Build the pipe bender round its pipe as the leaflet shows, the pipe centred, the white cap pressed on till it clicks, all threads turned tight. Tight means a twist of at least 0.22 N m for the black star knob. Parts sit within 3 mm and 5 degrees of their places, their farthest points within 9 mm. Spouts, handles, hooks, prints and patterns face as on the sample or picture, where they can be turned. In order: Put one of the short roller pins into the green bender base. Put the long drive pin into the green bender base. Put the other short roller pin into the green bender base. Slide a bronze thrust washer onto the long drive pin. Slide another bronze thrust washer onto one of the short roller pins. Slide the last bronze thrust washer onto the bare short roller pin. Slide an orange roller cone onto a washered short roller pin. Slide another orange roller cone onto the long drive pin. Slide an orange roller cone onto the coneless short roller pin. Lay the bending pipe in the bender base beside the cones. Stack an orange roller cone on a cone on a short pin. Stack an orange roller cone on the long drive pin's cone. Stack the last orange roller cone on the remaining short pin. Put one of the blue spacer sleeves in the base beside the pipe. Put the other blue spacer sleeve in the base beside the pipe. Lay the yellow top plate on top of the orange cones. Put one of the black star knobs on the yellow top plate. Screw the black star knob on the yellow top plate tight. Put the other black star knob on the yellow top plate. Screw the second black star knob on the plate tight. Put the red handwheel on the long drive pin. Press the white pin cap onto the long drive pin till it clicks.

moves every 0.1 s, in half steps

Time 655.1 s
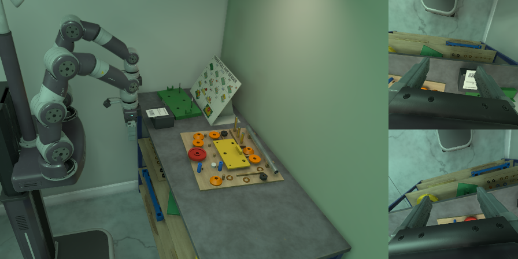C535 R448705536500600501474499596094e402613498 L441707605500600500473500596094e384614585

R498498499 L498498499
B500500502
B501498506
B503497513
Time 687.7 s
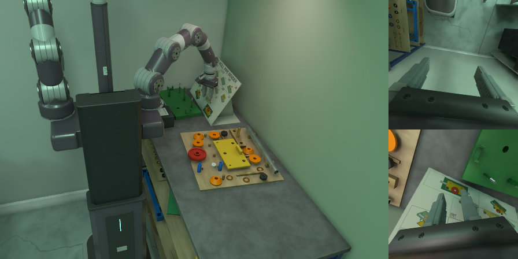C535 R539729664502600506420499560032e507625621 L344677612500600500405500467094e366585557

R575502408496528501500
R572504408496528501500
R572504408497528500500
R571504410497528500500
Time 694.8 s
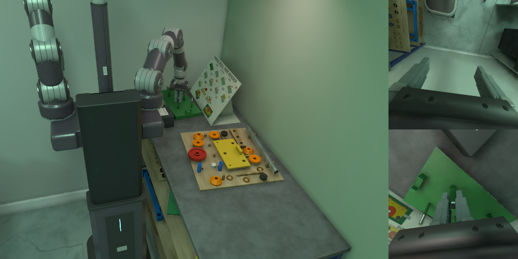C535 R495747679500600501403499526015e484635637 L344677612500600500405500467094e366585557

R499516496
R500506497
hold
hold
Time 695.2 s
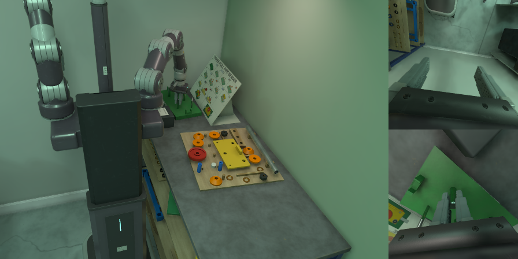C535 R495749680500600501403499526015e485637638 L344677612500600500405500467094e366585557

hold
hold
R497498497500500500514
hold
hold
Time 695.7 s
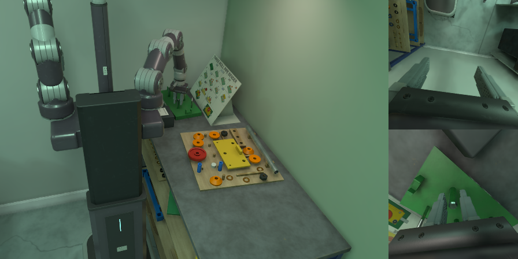C535 R495749679500600501403499526029e485637638 L344677612500600500405500467094e366585557

hold
R500492497
R500468497
R501442496500500500515
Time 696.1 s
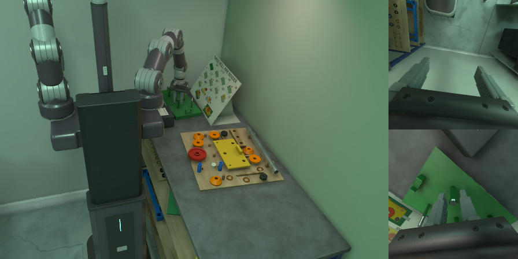C535 R495747679500600501403499526029e484635637 L344677612500600500405500467094e366585557

R509434480500504500500
R518444459500508500500
R530464431500514500500
R541480408501518499500
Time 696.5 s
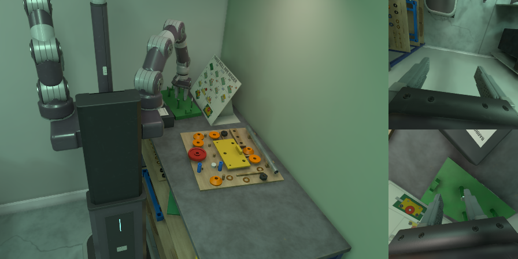C535 R499736672500600502405499531044e486624631 L344677612500600500405500467094e366585557

R548494395501524499500
R551500393500526500500
R550506391500528500500
R550508394500528497500
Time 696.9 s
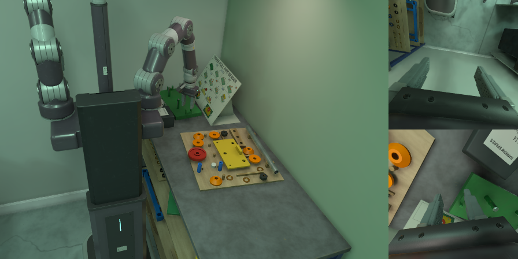C535 R511737648501600504413499550044e495618621 L344677612500600500405500467094e366585557

R548508395500532497500
R550508394500534497500
R550508394500536497500
R550508391499538499500
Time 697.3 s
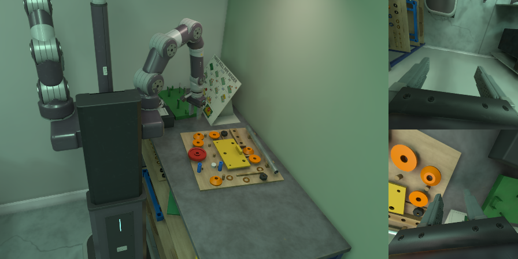C535 R521739627503600504428500569044e504616611 L344677612500600500405500467094e366585557

R550508394500540500500
R548508395501540499500
R548508398500540497500
R545508398500540497500
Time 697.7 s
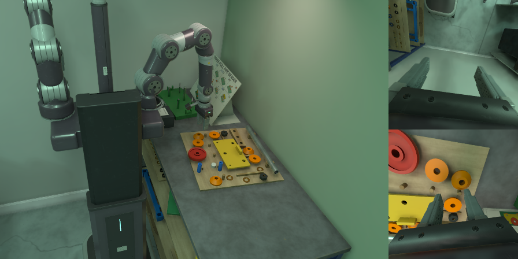C535 R532741606505600503450499587044e514616597 L344677612500600500405500467094e366585557

R545510398500540497500
R547510397500540497500
R547510394500540497500
R547510394500542497500
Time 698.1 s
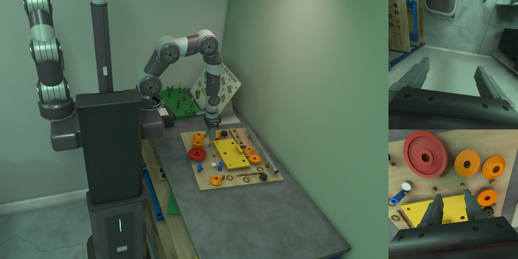C535 R542743586507600502476500597044e522618583 L344677612500600500405500467094e366585557

R547510391500540497500
R547510391500538497500
R545512390499538499500
R547512388499536499500
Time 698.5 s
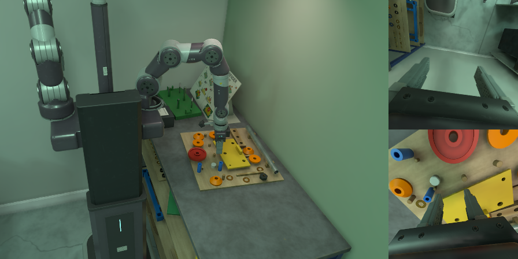C535 R552745564508600500503500600044e527621566 L344677612500600500405500467094e366585557

R545516390497534497500
R547520391499530496500
R540526401497526497500
R535532414497522497500
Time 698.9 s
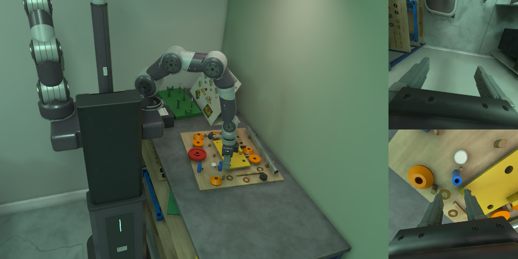C535 R561750543509600498524500597044e530628552 L344677612500600500405500467094e366585557

R523542443499514499500
R510546473499508499500
R501532493
R499512499499500499500
